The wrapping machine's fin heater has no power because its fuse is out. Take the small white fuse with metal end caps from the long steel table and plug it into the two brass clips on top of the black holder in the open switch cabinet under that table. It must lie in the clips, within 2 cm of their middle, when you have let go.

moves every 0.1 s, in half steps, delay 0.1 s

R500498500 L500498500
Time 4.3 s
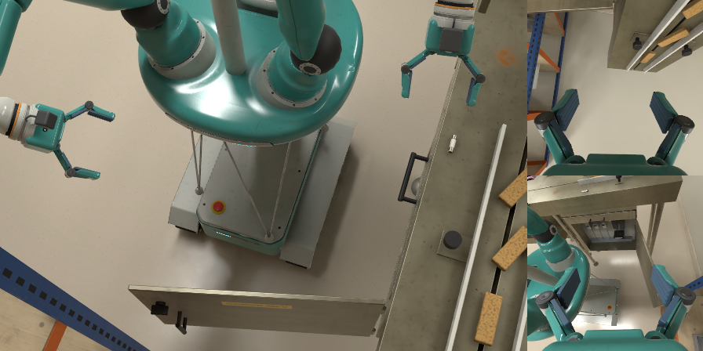C568 R417775375585552492481516403096e383746450 L560766391488567427599500484096e497733451

L501496503505502497500
L505496504511508493500
L508500507521518486500
L513508512534528477500
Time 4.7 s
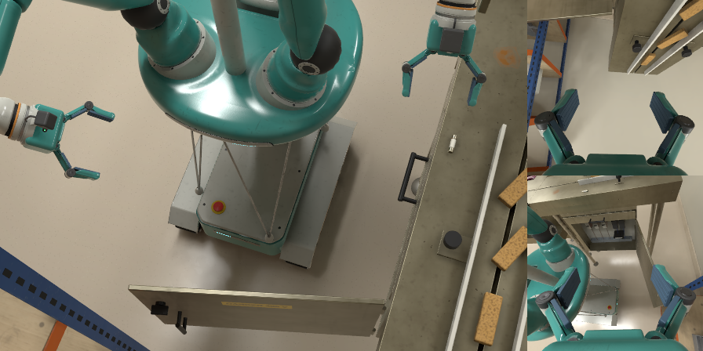C568 R417776375585552492481516403096e383746450 L561766391487574434597496477096e501733454

L516522515541538469500
L516538517542546465492
L514554517539552462500
L514564517537556461478
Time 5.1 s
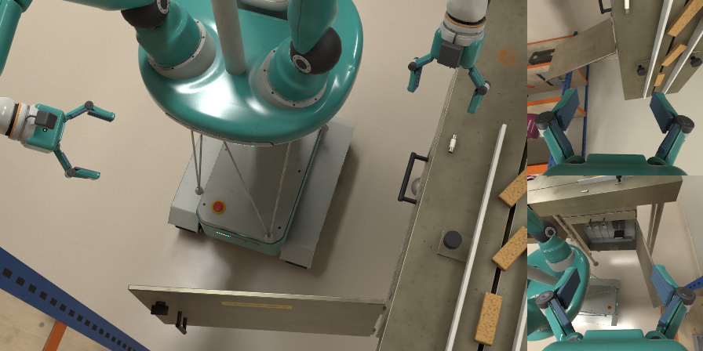C568 R417776375585552492481516403096e383746450 L564776395492594466578485440084e514733461

L514570517533560460500
L516572515529562461484
L519574512526562462500
L520576508525564462489
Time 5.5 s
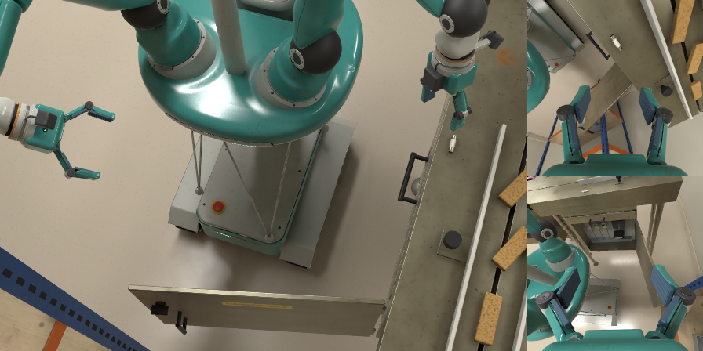C568 R417776375585552492481516403096e383746450 L567790397507599485544484411062e521735464

L522574505520566462500
L525570501518566464500
L528562498515564467500
L528554496511560470500
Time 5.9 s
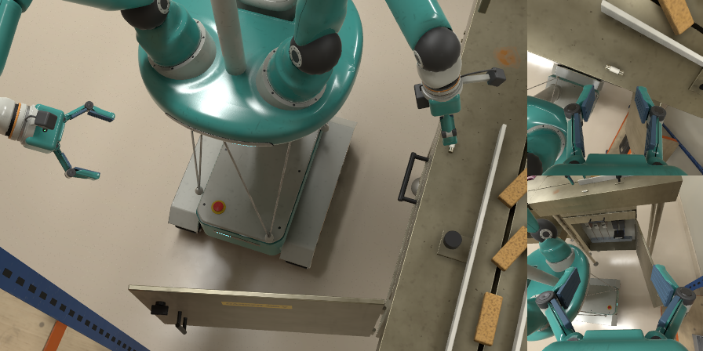C568 R417776375585552492481516403096e383746450 L573808397529595490487494401058e523735465

L522540496510546476500
L516526497505530483500
L509512499503516490500
hold
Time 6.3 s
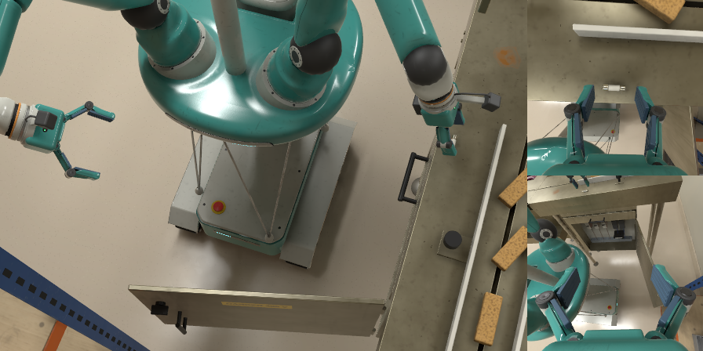C568 R417776375585552492481516403096e383746450 L576813397537592488467501406058e523735464

L502498501
hold
hold
hold
hold
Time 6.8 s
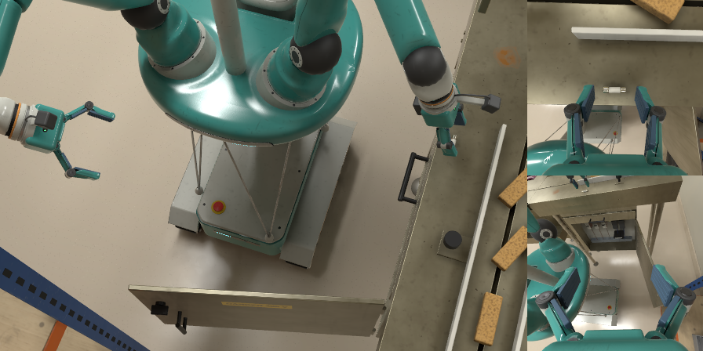C568 R417776375585552492481516403096e383746450 L576813397537592488467500405058e523735464

L499496502
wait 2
L502498501
L504502499
L507508498500500500495
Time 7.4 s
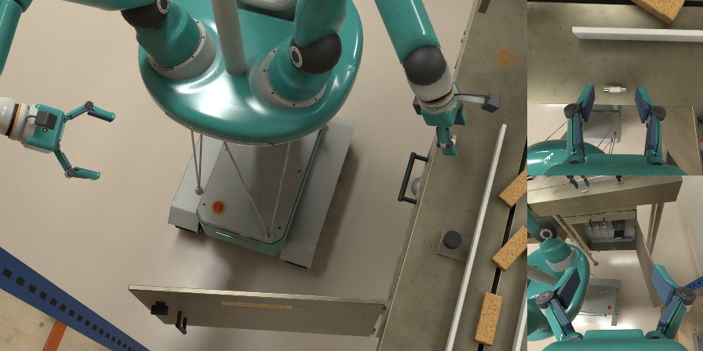C568 R417776375585552492481516403096e383746450 L576813397537592488467500405058e523735464

L509516497
L511522497500500500492
L509520499
L504514499
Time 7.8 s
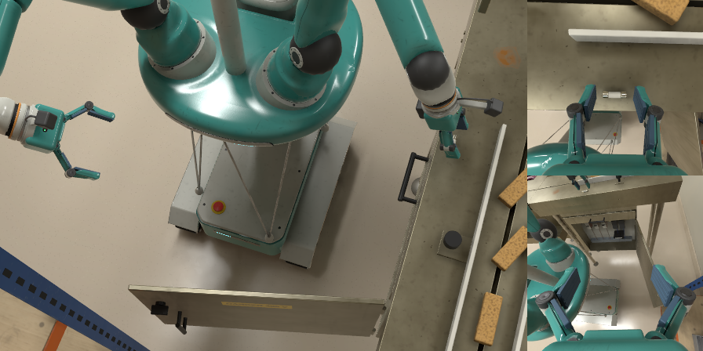C568 R417776375585552492481516403096e383746450 L578817396537592488467500405050e524734460

L502506501
hold
hold
L500498500500500500460
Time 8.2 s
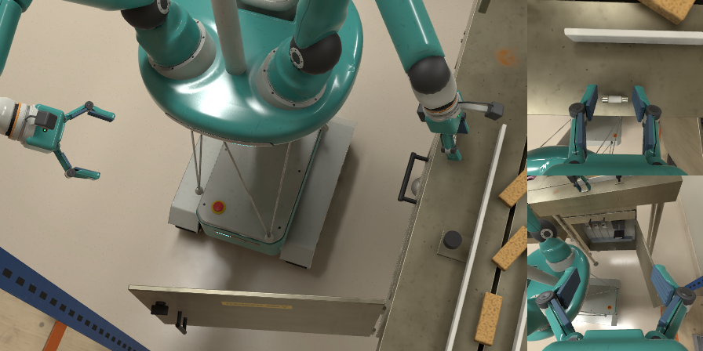C568 R417776375585552492481516403096e383746450 L578818396537592488467500405050e524734460

L500498500500500500460
L500498500500500500460
hold
L499498502498500499460
L501498503498500499490
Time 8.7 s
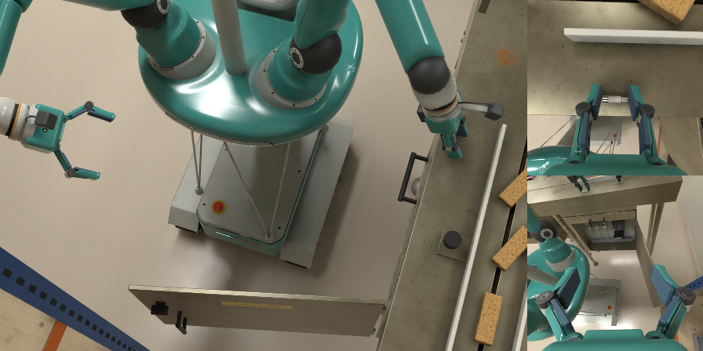C568 R417776375585552492481516403096e383746450 L578818396537592488467500405037e524734460

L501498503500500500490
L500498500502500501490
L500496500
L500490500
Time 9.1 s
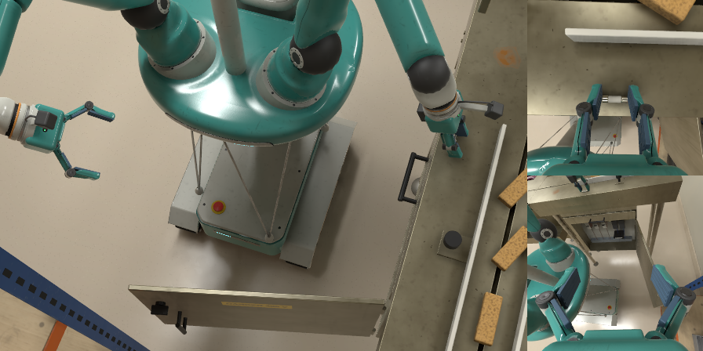C568 R417776375585552492481516403096e383746450 L578818396537592488467501405037e524734460

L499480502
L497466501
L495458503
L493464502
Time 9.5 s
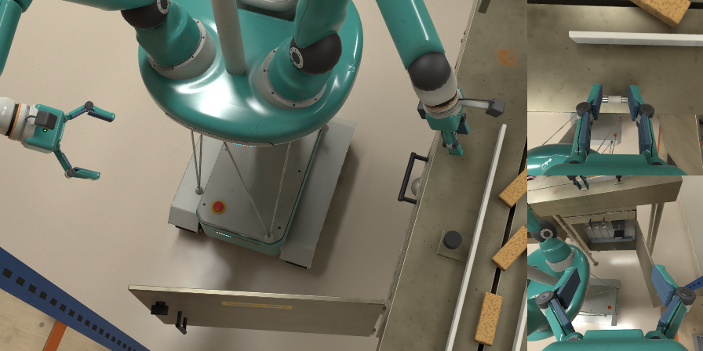C568 R417776375585552492481516403096e383746450 L578812396537592488467500405037e523735463

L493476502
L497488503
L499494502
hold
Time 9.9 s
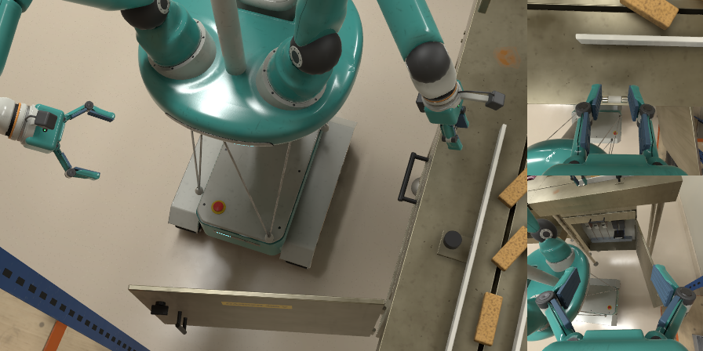C568 R417776375585552492481516403096e383746450 L577809396537592488467500405038e523735465

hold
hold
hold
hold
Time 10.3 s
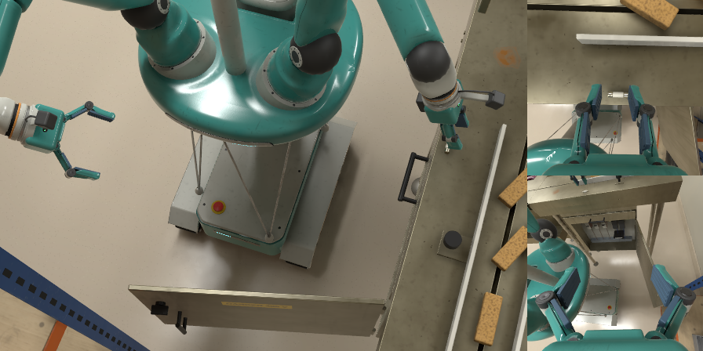C568 R417776375585552492481516403096e383746450 L577809396537592488467500405038e523735465

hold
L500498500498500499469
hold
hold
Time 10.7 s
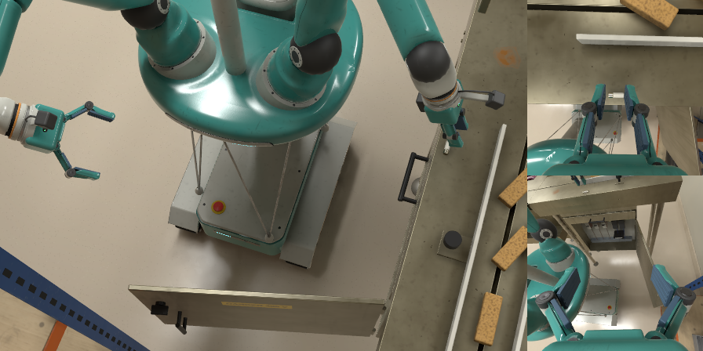C568 R417776375585552492481516403096e383746450 L577809396537592487467500405025e523735465

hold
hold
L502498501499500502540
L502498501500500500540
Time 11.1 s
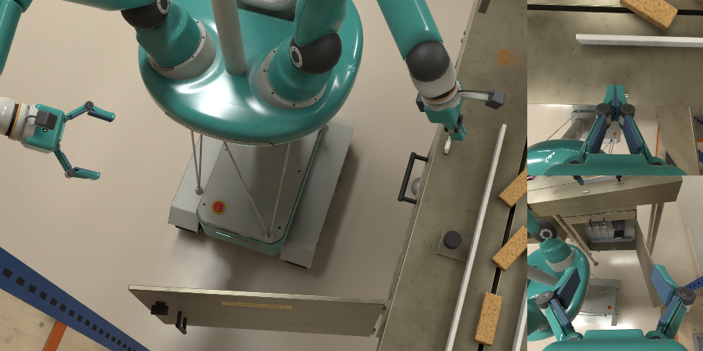C568 R417776375585552492481516403096e383746450 L577809396537592487467500405000e523735465

L500498500500500500540
L497498501500502500540
L499498502500500500540
L502498501500500500534
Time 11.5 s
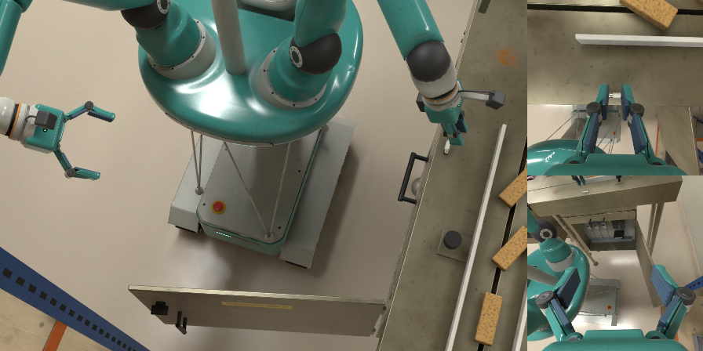C568 R417776375585552492481516403096e383746450 L577809396537592487467500406031e523735465

hold
L500498500
L498500499
L496506499
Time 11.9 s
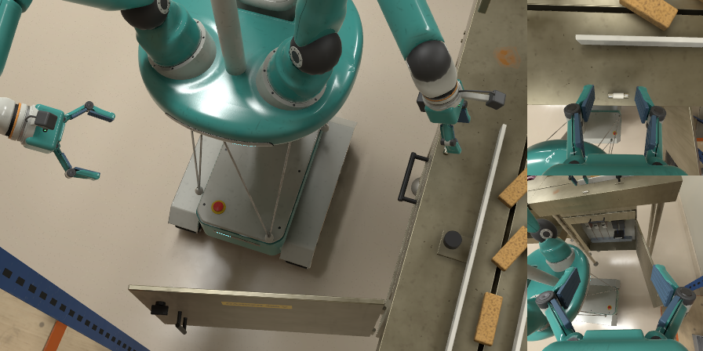C568 R417776375585552492481516403096e383746450 L577810396537592487467500406058e523735465

L497518497500500500495
L495532494
L495538494500500500492
L497530497
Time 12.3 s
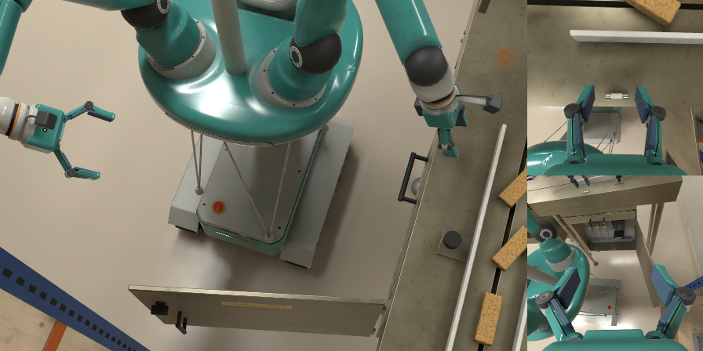C568 R417776375585552492481516403096e383746450 L576815395537592487467500406058e524735462

L498518499
hold
hold
L500498500500500500460
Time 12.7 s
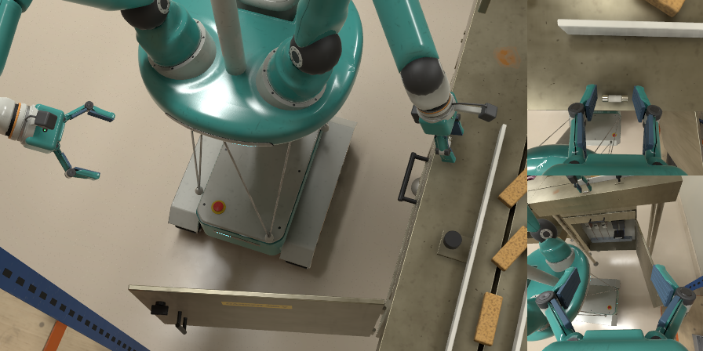C568 R417776375585552492481516403096e383746450 L576819395537592487467500406050e525735461

L500498500500500500460
L499498502500500500460
L499498502500500500490
L500498500500500500490
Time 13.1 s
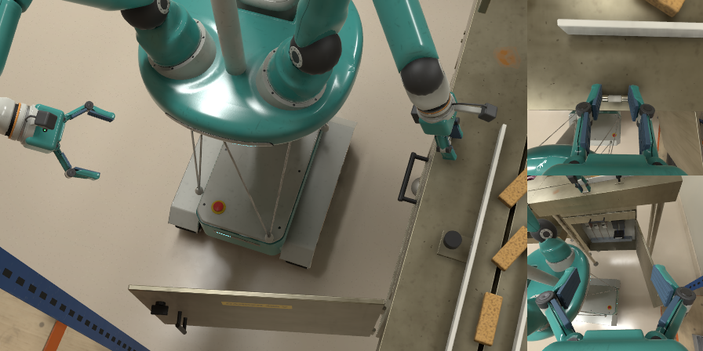C568 R417776375585552492481516403096e383746450 L576819395537592487467500406037e525735461

L500498500500500500490
hold
L500492500
L500482500
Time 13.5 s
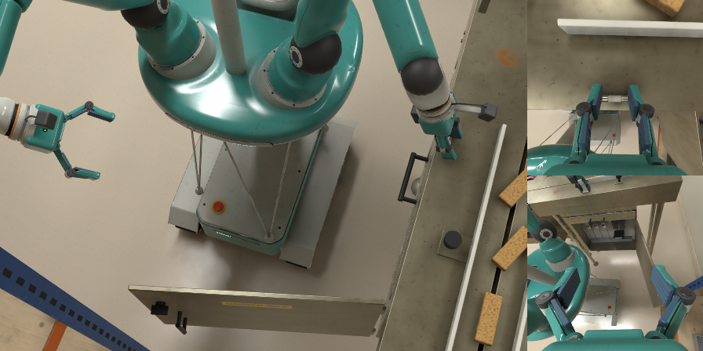C568 R417776375585552492481516403096e383746450 L576818395537592487467500406037e525735461

L499468502
L499460502
L499462502
L499472502
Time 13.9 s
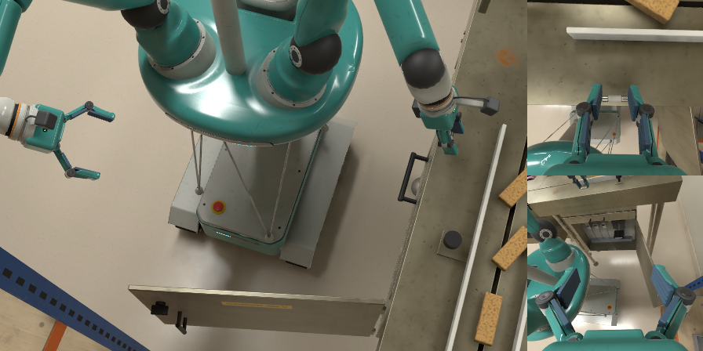C568 R417776375585552492481516403096e383746450 L575811395537592487467500406037e524735464

L499484502
hold
hold
hold
L489498501
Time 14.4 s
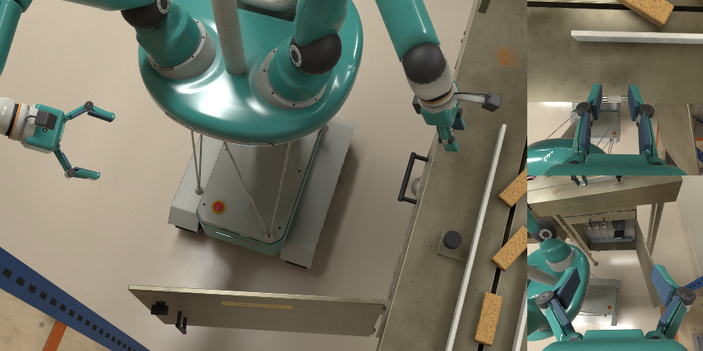C568 R417776375585552492481516403096e383746450 L575809395537592487467500406037e524735465

L473498500
L449498501
L429502501
L416510499
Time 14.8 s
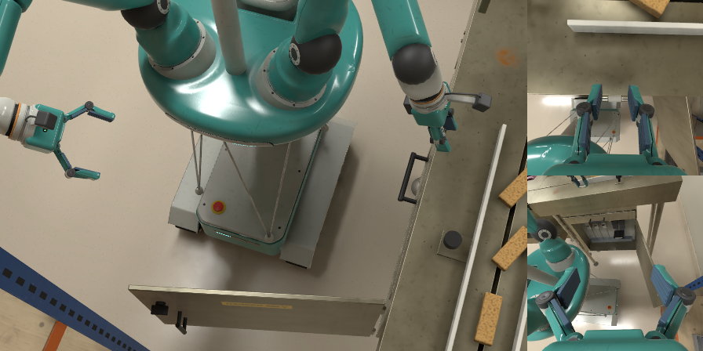C568 R417776375585552492481516403096e383746450 L567809395538592487467500406037e528737470

L413520496501498503500
L421536492
L435546488
L459540489
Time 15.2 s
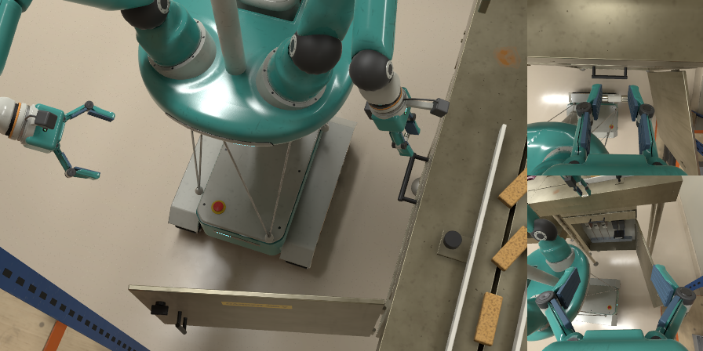C568 R417776375585552492481516403096e383746450 L550815394538592488468500405037e537739468

L480528492
L492514498
hold
hold
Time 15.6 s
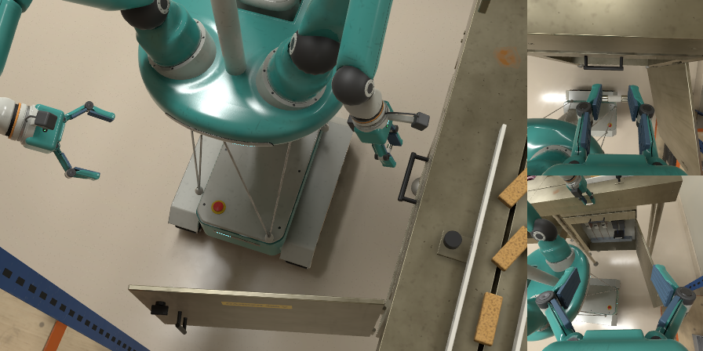C568 R417776375585552492481516403096e383746450 L546821392537592488468500405037e538739464

hold
L500500500
R499504502e500508500 L500506500e500508500
R499514502e500516500 L500514500e500518500
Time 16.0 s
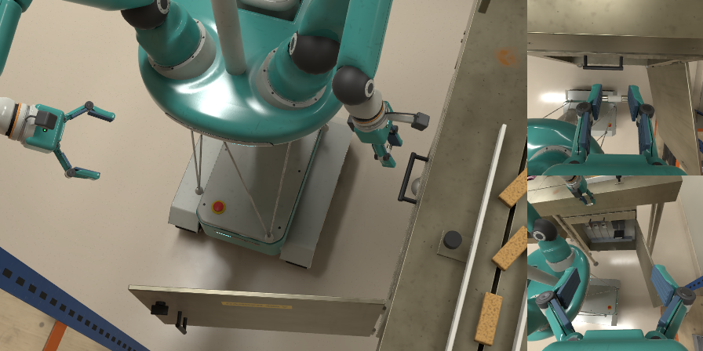C568 R417776375585552492481516403096e383746450 L546821392537592488468500405037e538739464

R500524500e500526500 L500522500e500526500
R502530501e500532500 L500528500e500532500
R502538501e500538500 L502538501e500538500
R500544500e500542500 L501544503e499542497
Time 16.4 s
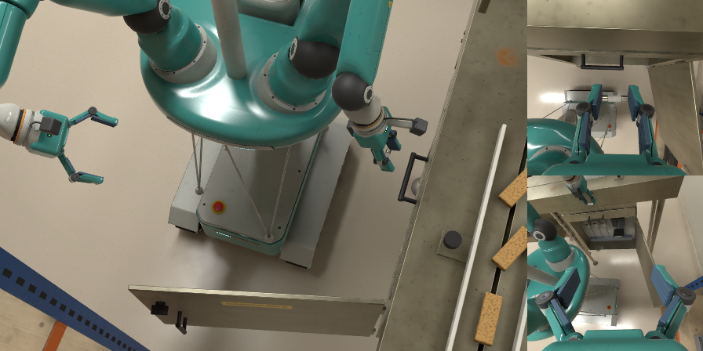C568 R417783375585552492481516403096e383753450 L546828392537592488468500405037e538746464

R500550500e498542499 L499552502e499540496
R499546502e500542500 L500546500e499540496
R499540502e500542500 L500540500e500542500
R499540502e500542500 L500538500e500542500
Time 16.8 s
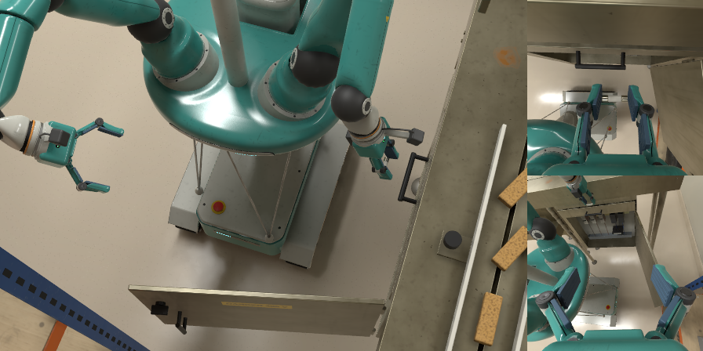C568 R417795375585552492481516403096e383762450 L546840392537592488468500405037e537755463

R502538501e500542500 L499538502e500542500
R502538501e500542500 L500538500e500542500
R500540500e500542500 L500540500e500542500
R499538502e500542500 L500540500e500542500
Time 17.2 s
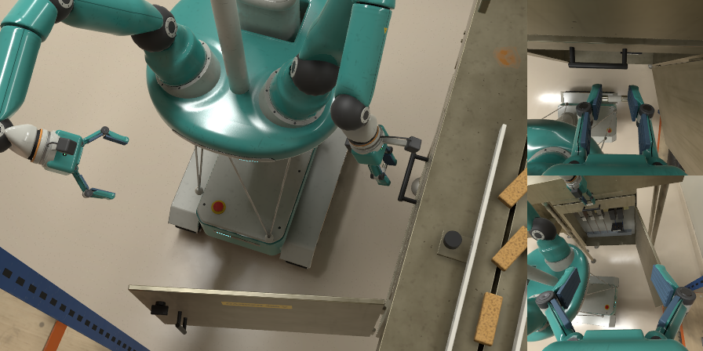C568 R417802375585552492481516403096e383771450 L546848392537592488468500405037e537764463

R500540500e500542500 L501540503e500542500
R502538501e500542500 L501538503e499542502
R502538501e500542500 L500538500e500542500
R499540502e500542500 L500540500e501542498
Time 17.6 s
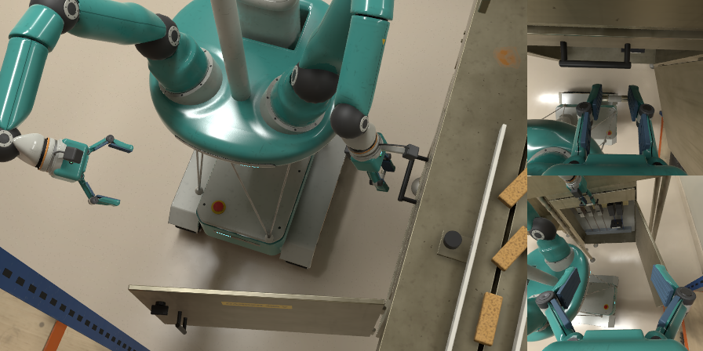C568 R417811375585552492481516403096e383780450 L546857392537592488468500405037e537773464

R499540502e500542500 L500540500e500542500
R500540500e500542500 L499540502e500542500
R500538500e500542500 L500538500e500542500
R500538500e500542500 L500538500e500542500
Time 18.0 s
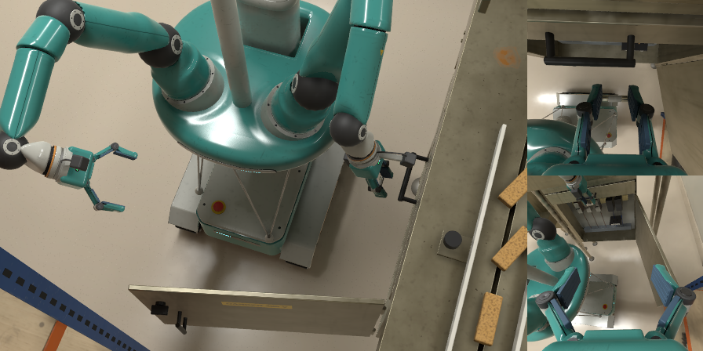C568 R417821375585552492481516403096e383789450 L546867392537592488468500405037e537782463

R499538502e500542500 L500538500e500542500
R500540500e500542500 L499540502e500542500
R500540500e500542500 L500540500e500542500
R500540500e500542500 L500540500e500542500
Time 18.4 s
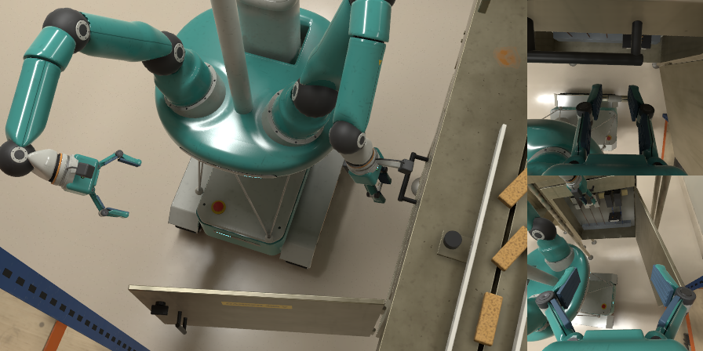C568 R417831375585552492481516403096e383798450 L546876392537592488468500405037e537791463

R499540502e500542500 L502540501e500542500
R501540503e500542500 L501540503e500542500
R502538501e500542500 L500538500e500542500
R500538500e500542500 L500538500e500542500
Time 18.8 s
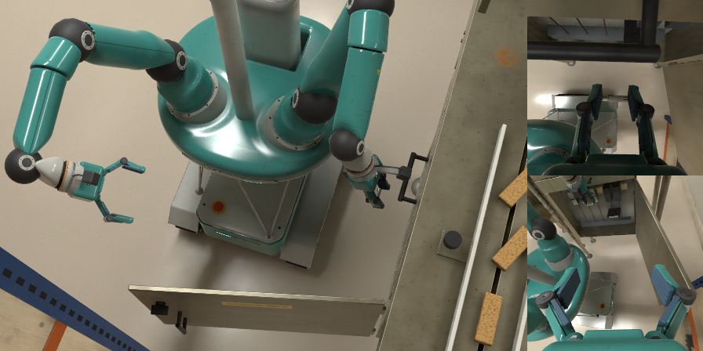C568 R417838375585552492481516403096e383807450 L546884392537592488468500405037e537800464

R500538500e500542500 L500538500e500542500
R500538500e500542500 L499538502e499542502
R500532500e500542500 L500534500e501542503
R500526500e502540501 L500526500e503542505
